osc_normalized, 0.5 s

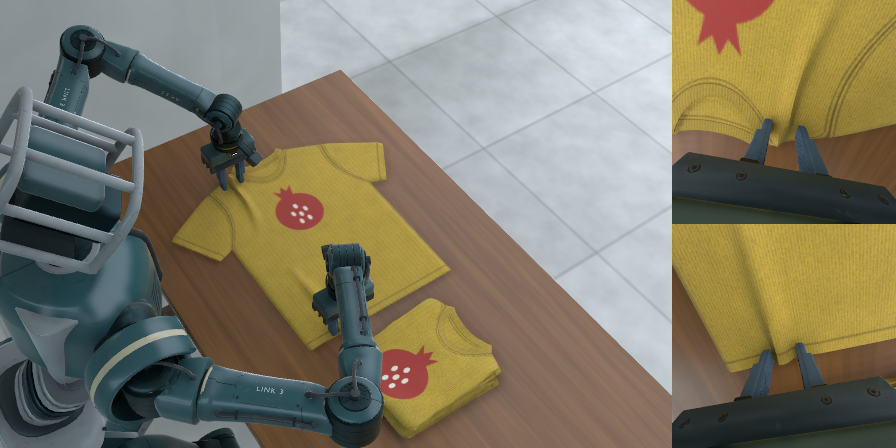R 437 -193 815, 1 0 -100, 100 0 1, 32. L 443 253 814, 1 0 -100, -100 0 -1, 32. Base. Camera -72 -831 2132, 38 50 -78, 83 -56 4

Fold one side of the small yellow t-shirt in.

[-0.001, 0.003, 0.000, -0.003, 0.007, 0.000, 0.51, 0.000, 0.006, 0.000, -0.002, -0.002, 0.000, 0.51, 0.000, 0.000, 0.000]
